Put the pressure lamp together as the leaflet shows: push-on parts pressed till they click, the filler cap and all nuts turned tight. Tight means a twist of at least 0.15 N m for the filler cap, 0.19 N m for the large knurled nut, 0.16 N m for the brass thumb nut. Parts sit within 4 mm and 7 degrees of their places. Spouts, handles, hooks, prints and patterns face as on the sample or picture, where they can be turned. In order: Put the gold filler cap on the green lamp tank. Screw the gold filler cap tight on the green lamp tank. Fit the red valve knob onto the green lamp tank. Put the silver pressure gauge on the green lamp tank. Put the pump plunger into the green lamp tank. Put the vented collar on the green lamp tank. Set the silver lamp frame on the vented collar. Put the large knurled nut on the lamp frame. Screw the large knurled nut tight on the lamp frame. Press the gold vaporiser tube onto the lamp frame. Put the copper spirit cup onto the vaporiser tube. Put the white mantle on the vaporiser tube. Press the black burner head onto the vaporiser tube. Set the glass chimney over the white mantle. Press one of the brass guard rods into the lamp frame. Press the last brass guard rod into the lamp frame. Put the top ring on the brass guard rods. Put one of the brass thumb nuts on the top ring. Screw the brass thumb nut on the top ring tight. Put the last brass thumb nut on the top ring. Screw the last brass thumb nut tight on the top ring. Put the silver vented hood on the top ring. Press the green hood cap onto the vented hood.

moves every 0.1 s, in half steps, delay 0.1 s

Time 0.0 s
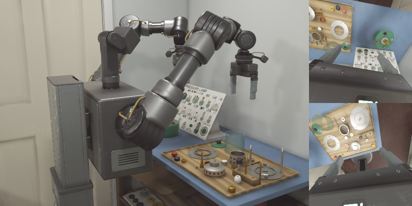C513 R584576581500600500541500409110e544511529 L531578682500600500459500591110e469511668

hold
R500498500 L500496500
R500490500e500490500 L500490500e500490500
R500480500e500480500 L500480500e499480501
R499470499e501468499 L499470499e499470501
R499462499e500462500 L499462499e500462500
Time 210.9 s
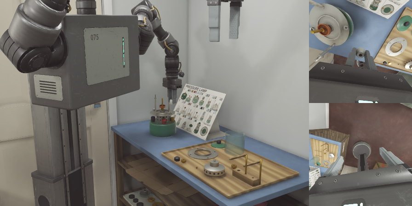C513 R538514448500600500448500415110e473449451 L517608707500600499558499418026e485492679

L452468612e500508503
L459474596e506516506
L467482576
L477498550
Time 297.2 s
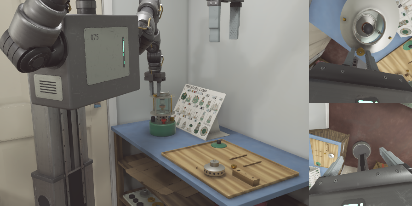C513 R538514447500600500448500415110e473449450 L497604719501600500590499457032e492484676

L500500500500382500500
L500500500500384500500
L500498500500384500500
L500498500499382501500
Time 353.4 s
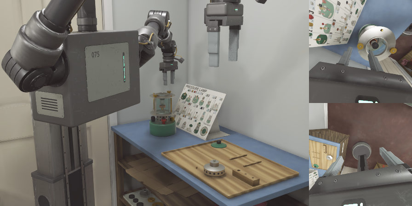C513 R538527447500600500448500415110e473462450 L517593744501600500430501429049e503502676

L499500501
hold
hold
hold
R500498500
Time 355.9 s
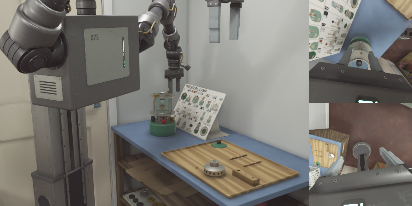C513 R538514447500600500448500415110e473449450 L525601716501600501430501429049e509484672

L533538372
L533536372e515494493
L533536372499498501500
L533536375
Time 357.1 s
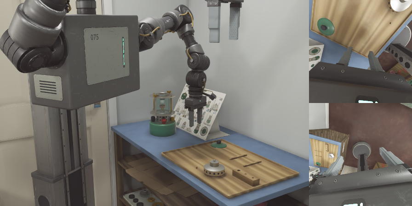C513 R538514447500600500448500415110e473449450 L546624638500600500430500428049e528500669

L535538373
L533538375500498500500
L533536375
L532536376e556632424
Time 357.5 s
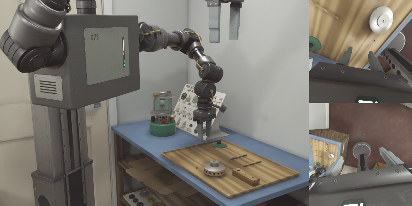C513 R538514448500600500448500415110e473449450 L554632609500600500431500427049e540534661

L530534387e556602418
L524530405e553566421
L515530437e538536442
L509530467e520520467
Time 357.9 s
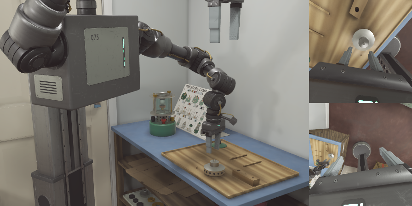C513 R538514447500600500448500415110e473449450 L558638591500600500431500428049e549549649

L501520490
hold
hold
hold
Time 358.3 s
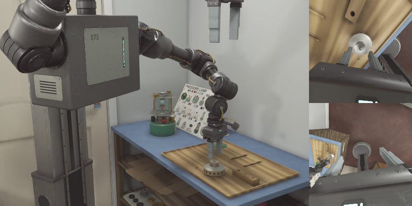C513 R538514448500600500448500415110e473449450 L559642588500600500431500428049e551551644

hold
L501518499
L500538500
L499546501
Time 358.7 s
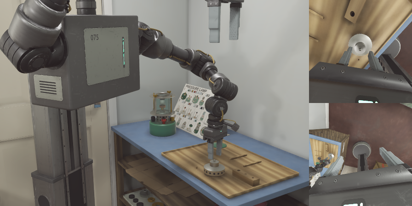C513 R538514447500600500448500415110e473449450 L559645588500600500431500428049e551553644

L500540500
L499528499
L499512499
L500502500
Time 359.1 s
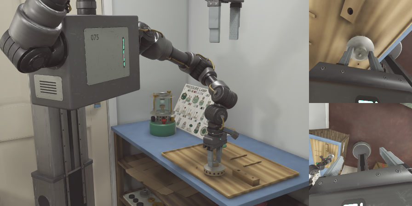C513 R538514447500600500448500415110e473449450 L559651588500600500431500428049e550556643

hold
L500500500500500500495
hold
hold
L500500500500500500495
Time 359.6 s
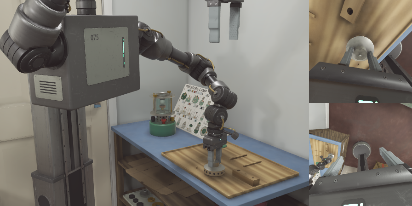C513 R538514447500600500448500415110e473449450 L559651588500600500431500428044e550556643

hold
L499498501500500500495
hold
hold
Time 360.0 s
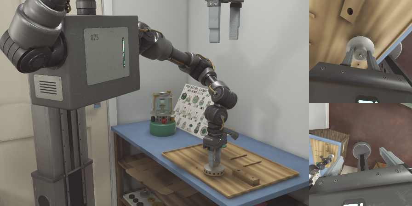C513 R538514447500600500448500415110e473449450 L559651588500600500431500428038e550556643

L500500500
L500500500500500500495
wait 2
L500480500
L499460501500500500504
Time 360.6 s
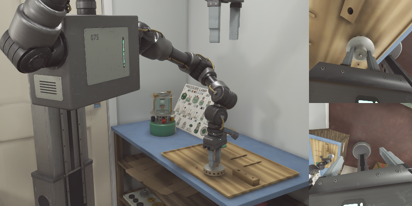C513 R538514447500600500448500415110e473449450 L559651588500600500431500428037e550556643

L493446519
L485446539
L474446571
L464448596
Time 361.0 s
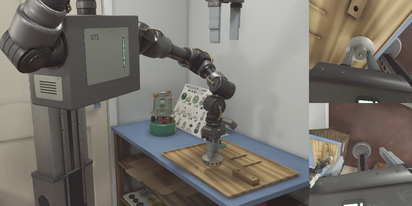C513 R538514447500600500448500415110e473449450 L557641594500600500431500428037e549550647

L458448611
L456446619
L455444620
L455442620
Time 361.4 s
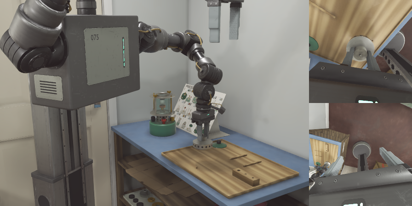C513 R538514448500600500448500415110e473449450 L549630617500600500431500428037e539529663

L455444617
L458444617e430372519
L458444620
L457444621
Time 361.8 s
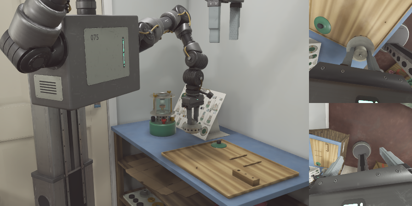C513 R538514447500600500448500415110e473449450 L540619641500600500431500428037e525500671

L455446620
L455444620
L457444619
L458444617e440450493
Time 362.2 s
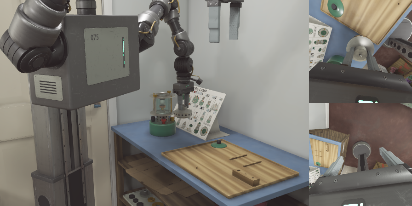C513 R538514447500600500448500415110e473449450 L531608666500600500431500428037e511481670

L458444620
L457446621
L455446620
L455444620
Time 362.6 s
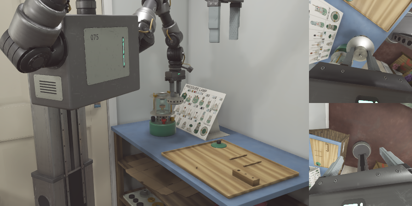C513 R538514447500600500448500415110e473449450 L521595694500600500431500428037e498471668

L458444617
L456446619
L459452613
L462464607
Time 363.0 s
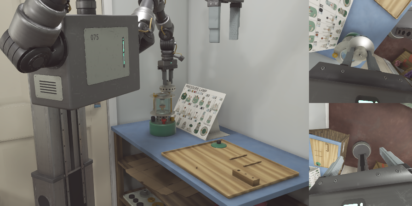C513 R538514447500600500448500415110e473449450 L513585715500600500431500428037e495470669

L470496584
L478526561
L488544533
L495542514
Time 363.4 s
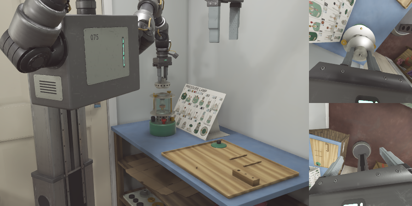C513 R538514448500600500448500415110e473449450 L508586731500600500431500428037e494478673

L499526501
hold
hold
hold
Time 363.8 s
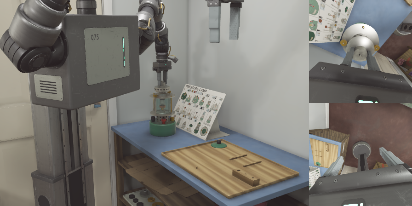C513 R538514447500600500448500415110e473449450 L507591732500600500431500428037e494483676

hold
L501508501
L503516500
L503520500
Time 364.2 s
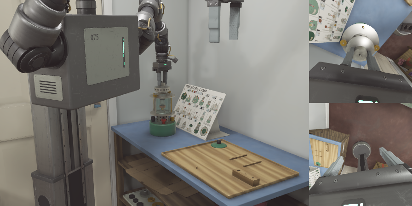C513 R538514447500600500448500415110e473449450 L507592732500600500431500428037e494484676

L501518499
L501518499
L499516499
hold
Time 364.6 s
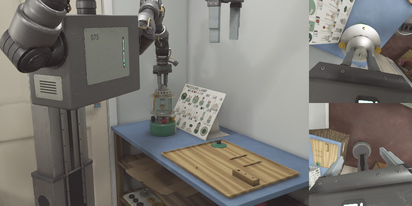C513 R538514447500600500448500415110e473449450 L508596732500600500431500428037e495487677

L500502500
hold
hold
L500502500500502500510
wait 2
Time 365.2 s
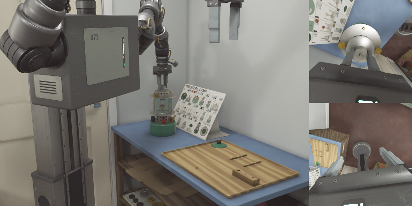C513 R538514447500600500448500415110e473449450 L508596732500600500431500428038e495488677

hold
L500488500
L500470500
L499452499
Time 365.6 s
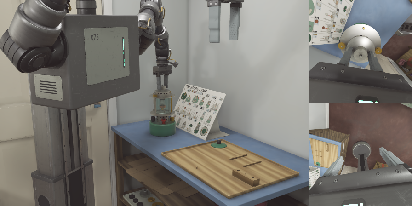C513 R538514448500600500448500415110e473449450 L508595732500600500430500428047e495486676

L499440499
L507452493
L518478484e500480492
L535514469499500499488
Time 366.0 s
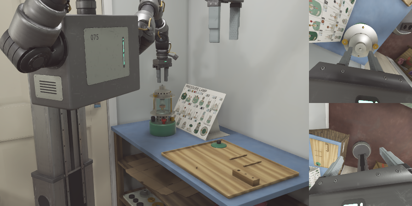C513 R538514447500600500448500415110e473449450 L508586731500600500430500428047e495480674

L551540458
L566560444
L579572434
L584576428
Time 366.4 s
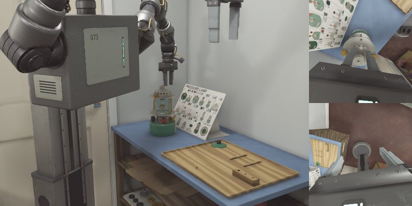C513 R538514448500600500448500415110e473449450 L518592723500600500430500428035e498481674

L586576427
L586576427
L586576427
L586578427e552564500
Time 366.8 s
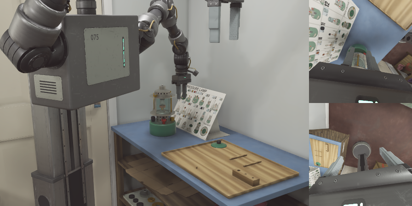C513 R538514447500600500448500415110e473449450 L535608708500600500430500428035e509489674

L586578427e552568497
L586576427500500500500e558572491
L586576427e559580487
L586578427
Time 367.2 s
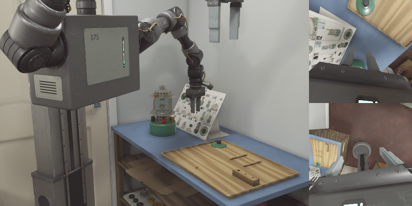C513 R538514448500600500448500415110e473449450 L553624694500600500430500428035e521503673

L587576428
L580572433
L575568436
L557558452
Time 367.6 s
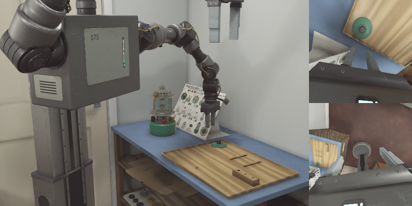C513 R538514447500600500448500415110e473449450 L571640679500600499431499428035e532521668

L533546471
L514530488
L503514497
hold
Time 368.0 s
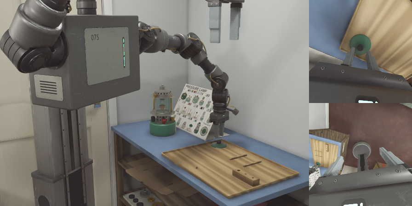C513 R538514447500600500448500415110e473449450 L579650672500600500431499428035e539532663

hold
hold
L500512500
L500526500
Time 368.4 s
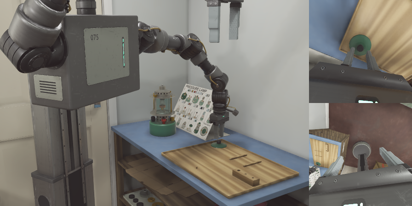C513 R538514447500600500448500415110e473449450 L579651672500600500430500428035e539533663

L500534500
L500530500
L500520500
L500510500
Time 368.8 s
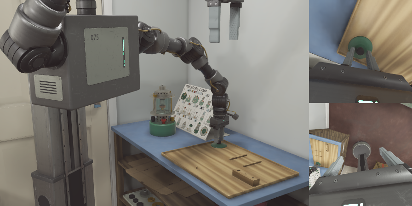C513 R538514447500600500448500415110e473449450 L579657672500600499430500428035e540539660

hold
hold
hold
L499500499501500501465
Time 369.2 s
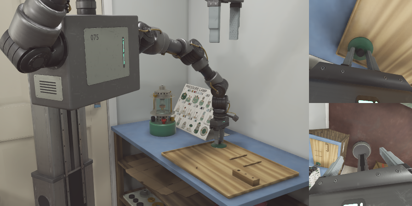C513 R538514447500600500448500415110e473449450 L579658672500600500430500428035e541539660

hold
L500500500500500500500
hold
hold
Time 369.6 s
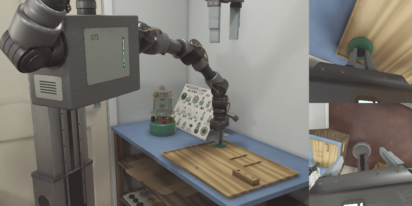C513 R538514447500600500448500415110e473449450 L579658672500600500430500428021e541539660

hold
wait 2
L499480499
L496458502
L485438513
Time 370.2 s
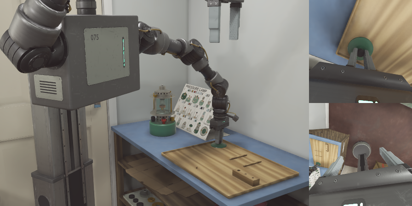C513 R538514447500600500448500415110e473449450 L579657672500600500430500428020e540538660

L468428525
L447420544
L431414558
L421412566
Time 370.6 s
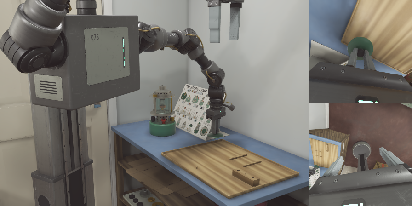C513 R538514447500600500448500415110e473449450 L571641678500600500430500428020e532519669

L418410566e437406529
L418410566500498500500
L418410566
L417410567
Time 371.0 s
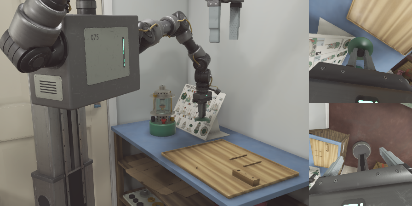C513 R538514447500600500448500415110e473449450 L557625690500600500431500428020e522504673

L418408566
L420410567
L420410567e440438496
L420410567499498501500e442446494
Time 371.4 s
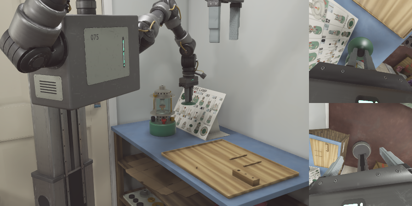C513 R538514447500600500448500415110e473449450 L540606704500600500431500428020e510487673

L418410566
L418410569
L421412566
L427424560
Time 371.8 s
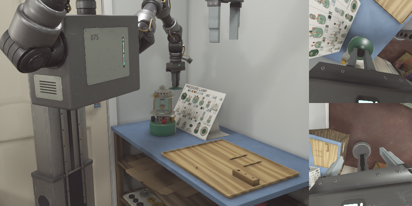C513 R538514447500600500448500415110e473449450 L524588718500600500432500427020e499477672

L434444553
L447484544
L463520534
L481542517
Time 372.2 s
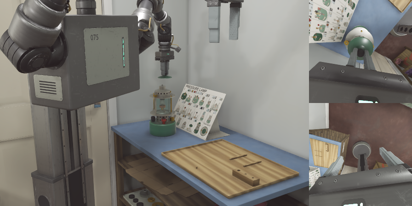C513 R538514447500600500448500415110e473449450 L510576729500600500432500427020e492474671

L493542507
L499526501
hold
hold
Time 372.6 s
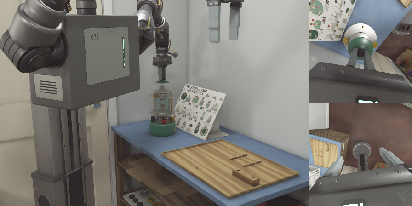C513 R538514448500600500448500415110e473449450 L507584732500600499432499427020e492480674

hold
hold
L501512501
L503524500
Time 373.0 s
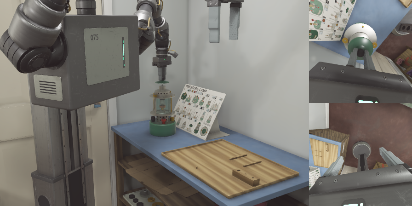C513 R538514447500600500448500415110e473449450 L507584732500600500432500427020e492480674

L501530499
L499528499
L499528499
L500530497
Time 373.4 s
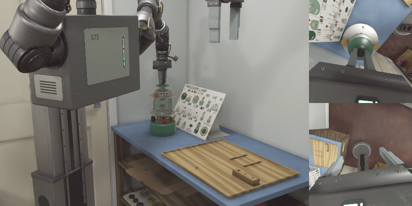C513 R538514447500600500448500415110e473449450 L508589732500600500432500427020e492483676

L501532499
L503532500
hold
hold
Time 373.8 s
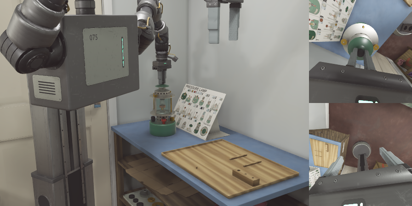C513 R538515446500600501448501415110e473449450 L507589732500600501432500427020e493484676

hold
L503518500
L503506500
L503500500
L503496500
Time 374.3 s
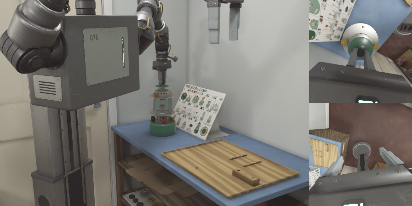C513 R538514447500600500448500415110e473449450 L507589732500600500432500427020e492483676

L500494497
hold
hold
hold
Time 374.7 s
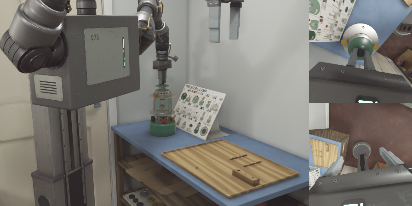C513 R538514448500600500448500415110e473449450 L507589732499600500432499427020e492483675

hold
L500502500
L500506500
hold
